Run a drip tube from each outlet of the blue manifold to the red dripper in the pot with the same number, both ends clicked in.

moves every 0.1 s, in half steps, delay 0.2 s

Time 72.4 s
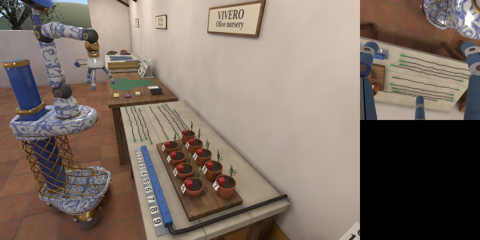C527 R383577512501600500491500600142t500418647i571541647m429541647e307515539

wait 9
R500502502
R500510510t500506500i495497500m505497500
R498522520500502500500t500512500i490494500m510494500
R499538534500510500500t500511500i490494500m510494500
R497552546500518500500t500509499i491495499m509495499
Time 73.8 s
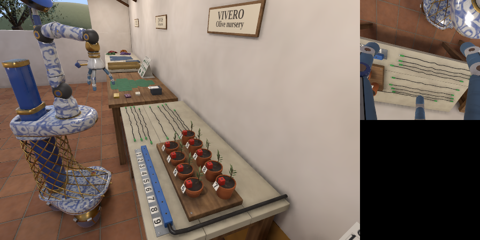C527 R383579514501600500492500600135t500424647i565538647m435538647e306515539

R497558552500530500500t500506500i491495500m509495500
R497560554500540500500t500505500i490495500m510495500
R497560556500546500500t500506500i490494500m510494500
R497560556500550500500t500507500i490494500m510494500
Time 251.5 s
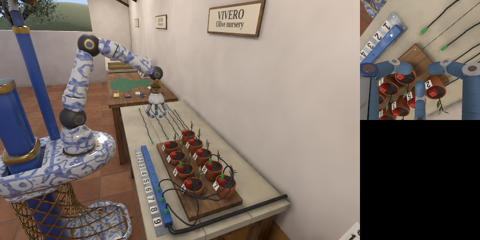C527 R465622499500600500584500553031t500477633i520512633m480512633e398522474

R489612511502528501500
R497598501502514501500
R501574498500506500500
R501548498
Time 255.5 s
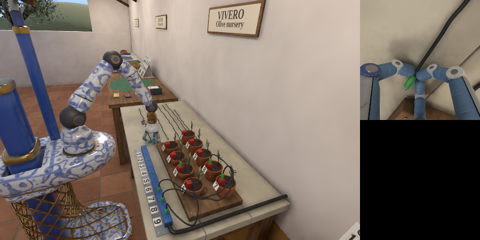C527 R460670506500600500593500538007t500482631i501501631m487507631e415541494

Rt500511494
hold
Rt500511495m511494492
hold
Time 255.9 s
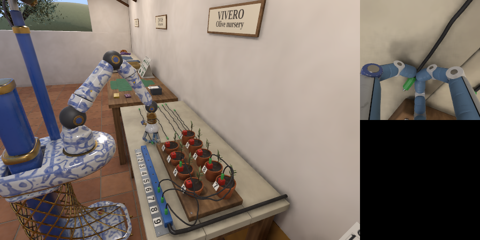C527 R459671506500600500593500538002t500485630i501501630m491505629e415541494

R502502501
R502488501t500511494i486492488m511493491
R502470501e480484497
R499442497t500510495i488492490m510494493e464468486
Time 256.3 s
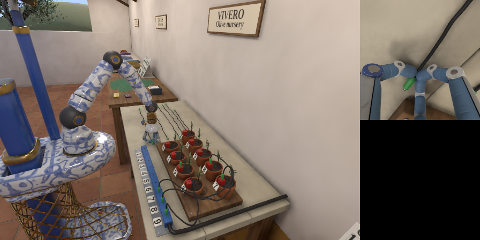C527 R460670506500600500593500538002t500486631i501502631m491506630e415541494

R494422493500502500500t500506497i492494494m506496496
R482422480500506500500i493495495m505497497
R469434464500512500500t500507496i491493493m507495495
R463452439500526500500t500509495i489493491m509494494
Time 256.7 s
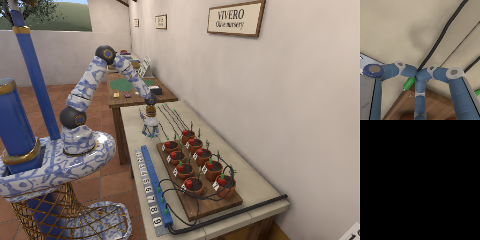C527 R458655504500600501593499536003t500485632i501502632m491506631e406532488

R465466412499538502500t500510494i488492489m510493492
R487476394507548503500t500511493i486491487m512493490
R510484384518556503500t500512492i485490485m513492489
R525490379534558500500t500511493i486491488m511493491
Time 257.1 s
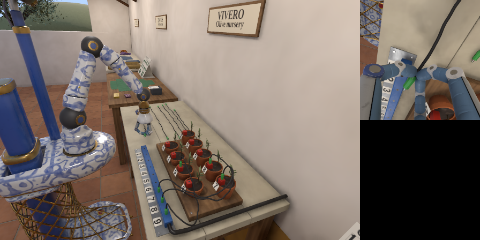C527 R452646486501600504600499510002t500486632i501502632m491506631e399523474

R532492382544556496500t500509495i488492490m510494493e530492421
R536492383547556490500t500508495i489493491m508495494e535500430
R537494386547556484500t500507496i491494493m507496495e544508435
R540494385545556477500t500509495i489493491m509495494e556518438
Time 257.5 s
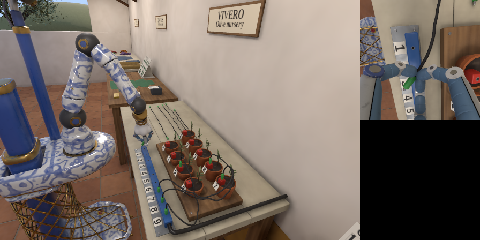C527 R458644461511594532594500466002t500486632i501502632m491506631e405521457

R544496384542558469500t500510494i488492489m510494492e567530436
R548502390539558466500t500511493i486491487m512493491
R551508393535554464500t500512492i485490485m513492489
R556512397526546465500t500513492i484490485m514491489
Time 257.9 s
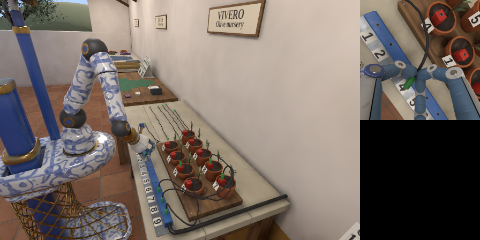C527 R469643436548573548571501429002t500486633i501502633m491506631e419527442

R557514406520534469500
R546516423512520479500
R536516439505510491500t500513491m514491488
R526514459i484489484
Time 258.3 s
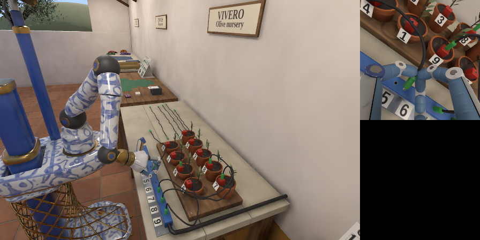C527 R481645414574553543550500413002t500486633i501502633m491506632e433540426

R516510474t500511493i485490487m512492490
R507506488t500510493i487491488m511493491
Rt500507496i491494493m506496495
R500500500
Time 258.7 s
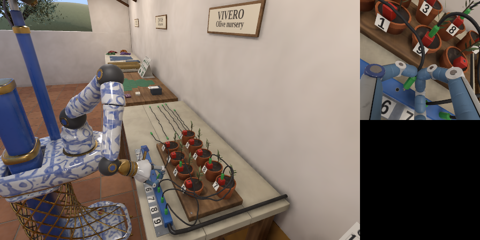C527 R485647408575552542549500413002t500486633i501502633m491506632e436545423

Rt500507496
R499500502501500498500t500508495i490493491m508495494
R495508509t500511492i486491487m512493490
R491514514i486490486m512492490
